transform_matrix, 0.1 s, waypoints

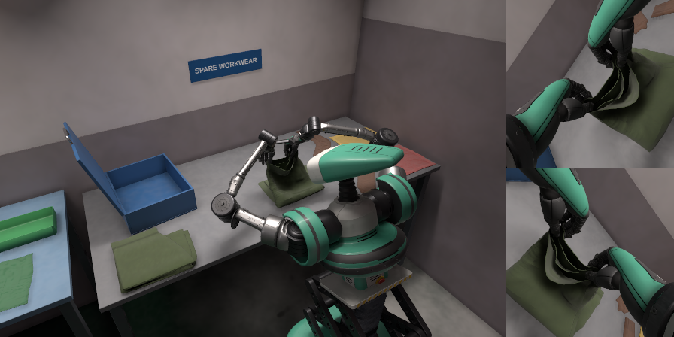R 565 -50 180, 1 -3 -100, 95 31 0, 0, tips 16 56 122, 21 70 126, 4 67 125, -12 62 122, -27 65 109. L 571 75 179, 2 3 -100, -90 43 0, 0, tips 17 -56 122, 22 -70 125, 4 -62 125, -12 -60 122, -27 -62 109. Base. Camera -554 701 1003, 75 -36 -55, -46 -89 -4
right matrix: -0.308 0.951 0.005 0.565 0.951 0.308 -0.030 -0.050 -0.030 -0.004 -1.000 0.180; gripper: 0.000; thumb: 0.016 0.056 0.122; index: 0.021 0.070 0.126; middle: 0.004 0.067 0.125; ring: -0.012 0.062 0.122; little: -0.027 0.065 0.109
left matrix: -0.433 -0.901 0.018 0.571 -0.901 0.434 0.027 0.075 -0.033 -0.005 -0.999 0.179; gripper: 0.000; thumb: 0.017 -0.056 0.122; index: 0.022 -0.070 0.125; middle: 0.004 -0.062 0.125; ring: -0.012 -0.060 0.122; little: -0.027 -0.062 0.109
base: 0.000 0.000 0.000

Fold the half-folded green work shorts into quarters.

right matrix: -0.308 0.951 0.007 0.564 0.951 0.308 -0.029 -0.051 -0.030 -0.002 -1.000 0.181; thumb: 0.019 0.079 0.108; index: 0.020 0.052 0.121; middle: 0.004 0.060 0.123; ring: -0.012 0.063 0.122; little: -0.028 0.066 0.109
left matrix: -0.434 -0.901 0.022 0.571 -0.900 0.435 0.028 0.074 -0.034 -0.007 -0.999 0.179; thumb: 0.019 -0.077 0.109; index: 0.020 -0.053 0.120; middle: 0.004 -0.054 0.121
